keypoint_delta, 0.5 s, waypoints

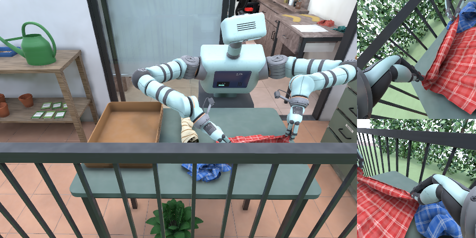R 170 571 617, 62 78 5, 27 -15 -95, 0, tips 14 43 101, 19 48 106, 5 44 105. L 405 569 658, -11 97 -20, 28 23 93, 0, tips 9 -45 103, 17 -34 102, 2 -45 108. Base. Camera 1468, -1 59 81, 100 2 0

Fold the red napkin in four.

R502518482500499500500499500t502519488i497478489m499493495 L504519485498498492499497492t508473484i497516491m504518490 B500501500
